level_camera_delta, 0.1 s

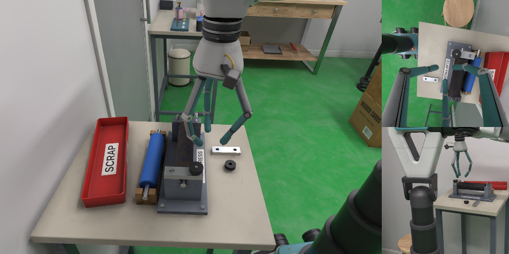R 52 317 389, 1 100 0, -92 0 38, 42, tips 0 -27 200, 24 14 200, -24 13 200. Camera 468, 2 60 80, 100 -3 0

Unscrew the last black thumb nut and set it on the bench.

R476509459499553501500i500500500m500500500
